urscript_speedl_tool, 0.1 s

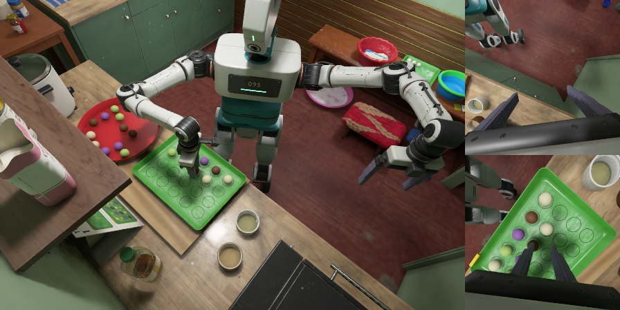R -115 886 485, 0 100 -1, -17 -1 -99, 43. L 504 719 360, 0 100 0, 99 0 -12, 128. Base. Camera 989, 3 85 53, 100 -4 0

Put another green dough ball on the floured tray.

speedl(in_tool([-0.231, -0.017, -0.001, 0.02, -0.01, 0.69]), a=5) # right
rq_move(169) # right
speedl(in_tool([0.000, 0.000, 0.000, 0.00, 0.00, 0.00]), a=5) # left
rq_move(0) # left
set_base([0.000, 0.000, 0.00])
